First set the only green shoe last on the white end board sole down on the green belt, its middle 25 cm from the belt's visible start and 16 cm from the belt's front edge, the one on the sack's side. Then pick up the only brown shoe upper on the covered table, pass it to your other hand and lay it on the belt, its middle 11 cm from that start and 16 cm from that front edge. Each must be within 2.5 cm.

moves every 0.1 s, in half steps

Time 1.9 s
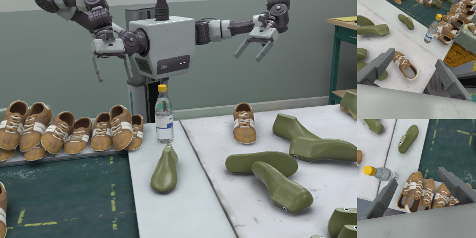C521 R439593612525583449418490443104e370524681 L559587652437559450439503579104e608566747

R500498503 L500498503
R498498501
R498500494499504496500
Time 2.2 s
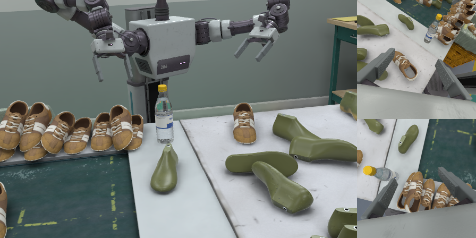C521 R439593612525583450418490443104e370524681 L560587652437559450439503579104e607566747

R496504483498508490500
R494506470497512482500e476544476
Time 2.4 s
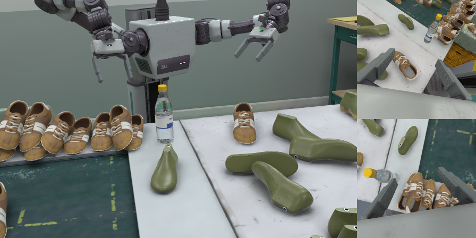C521 R439593610526582448417492445104e368526680 L560587652437559450439503579104e607566747

R489510456497516478500e469562466
R489520446497520475500e469576456
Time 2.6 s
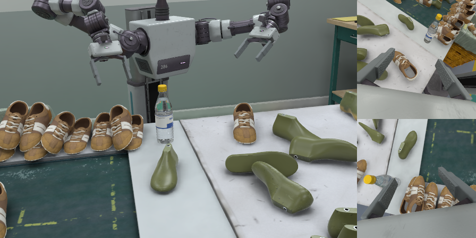C521 R438594606530579446413498450104e365533677 L560587652437559450439503579104e608566747

R494530439498524472500e473588448
R500538434499526471500e479598439
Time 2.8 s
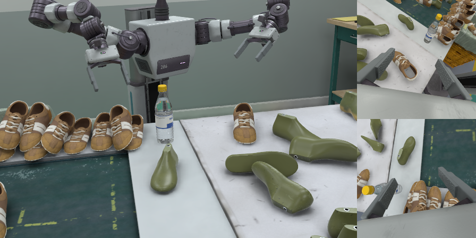C521 R437598599533575443410507457104e362542672 L559587652437559450439503579104e607566747

R509548433501526470500e491606431
R522558433502524472500e507610422
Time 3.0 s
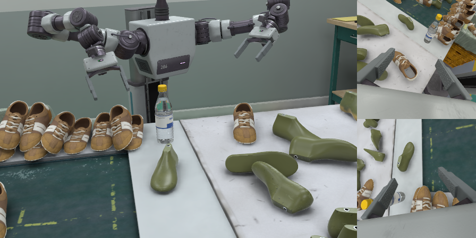C521 R438603592536572441408517466104e360552666 L559587652437559450439503579104e607566747

R537564435503522476500e522608416
R554566441505518482500e537602410
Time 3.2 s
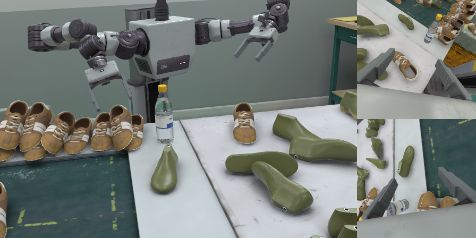C521 R441609585537570439407526473104e362564657 L559587652437559450439503579104e607566747

R567562449504514488500e553596409
R578556458501512492500e565586411
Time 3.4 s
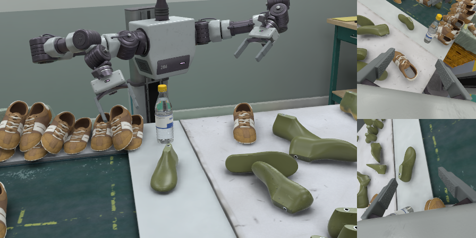C521 R448616579538569438407531479104e367573648 L559587652437559450439503579104e607566747

R582548467501508494500e573572420
R584536473498504497500e574550431
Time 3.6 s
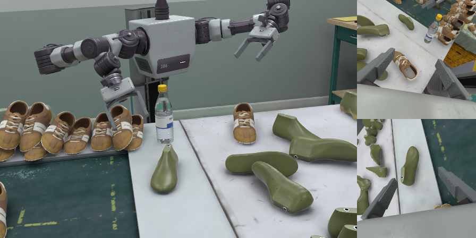C521 R456622575537569438408534482104e374581640 L560587652437559450439503579104e608566747

R580524478496502501500e576536437
R568514486494502502500e565526450
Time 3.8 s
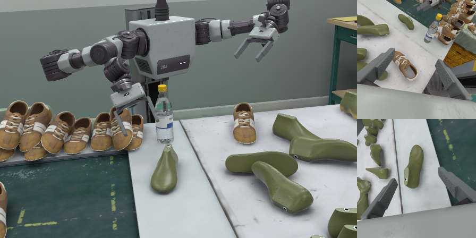C521 R465625572537568436408534482104e381584634 L559587652437559450439503579104e608566747

R553508492e555518464
R538504495497500502500e542512473
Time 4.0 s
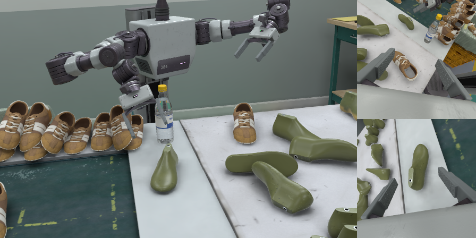C521 R471626570536567435407533482104e387586630 L560587652437559450439503579104e608566747

R522502500e525506483
hold
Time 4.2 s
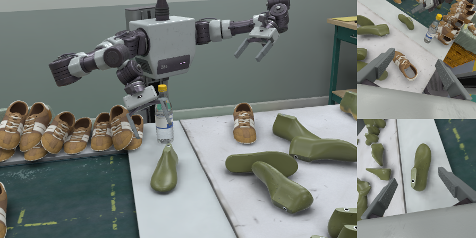C521 R473627570536567435407532481104e390587628 L560587652437559450439503579104e608566747

hold
R500496503
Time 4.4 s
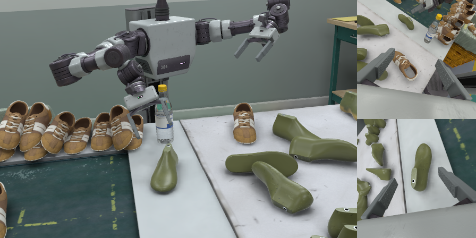C521 R474627570536567435407532481104e390587628 L559587652437559450439503579104e608566747

hold
R501498502
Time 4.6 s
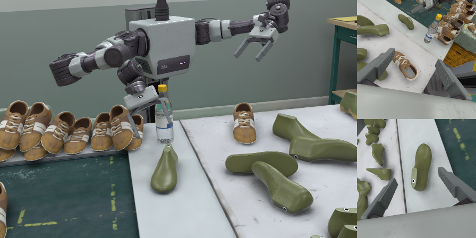C521 R474627570536567435407532482104e390587628 L559587652437559450439503579104e608566747

R507504500502506506500
R513508498504510512500e558496467
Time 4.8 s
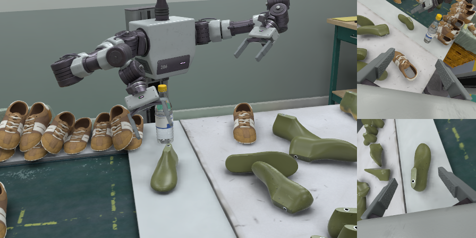C521 R474627570533568435406530484104e392587627 L559587652437559450439503579104e608566747

R520508493504514517500e575468460
R523508494505516518500e580436461
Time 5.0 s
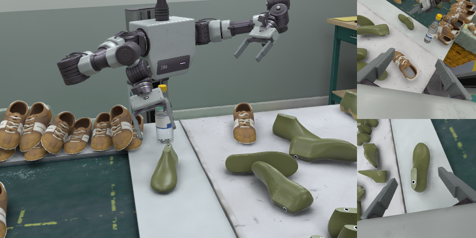C521 R477629568525571435404524489104e399584623 L559587652437559450439503579104e607566747

R523508494507518520500e592412465
R521510492507520524500e607402472
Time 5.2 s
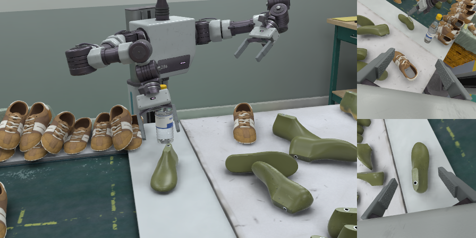C521 R479630568516575435402517496104e408576619 L560587652437559450439503579104e608566747

R518512487508522526500e620412480
R519520482508522526500e627436487
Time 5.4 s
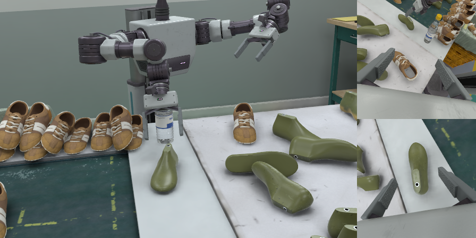C521 R481631566503577437400508505104e419566617 L560587652437559450439503579104e608566747

R513538476506520523500e609472492
R504556468e570498495
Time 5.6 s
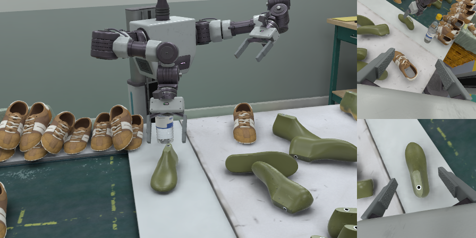C521 R483636563493578438401501511104e431562616 L560587652437559450439503579104e608566747

R496568463e535516495
R492568464500500500500e517526496
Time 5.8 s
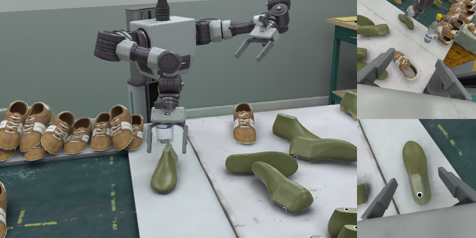C521 R482643558492579439401500512104e434563616 L560587652437559450439503579104e608566747

R494558470e511534495
R497548478e507538495
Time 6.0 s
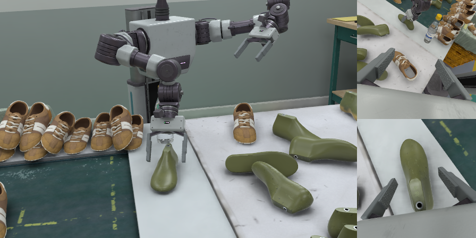C521 R482649555492579439401500512104e436566615 L559587652437559450439503579104e608566747

R497532485e502532496
R498516494e503520498
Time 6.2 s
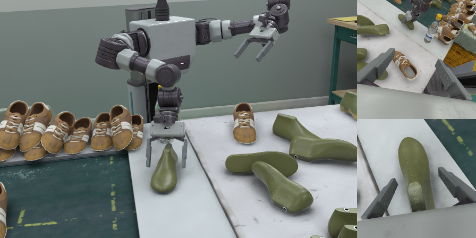C521 R482652554492579439401500512104e436569615 L560587652437559450439503579104e608566747

Re500510500
R500498503
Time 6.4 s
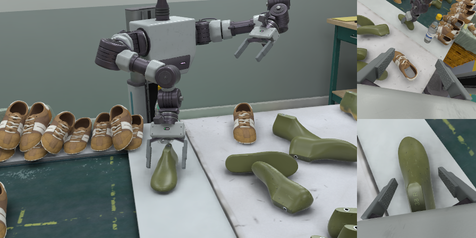C521 R482652554493579439401500512104e435570615 L560587652437559450439503579104e608566747

R500498503500500500460
R500498503500500500460
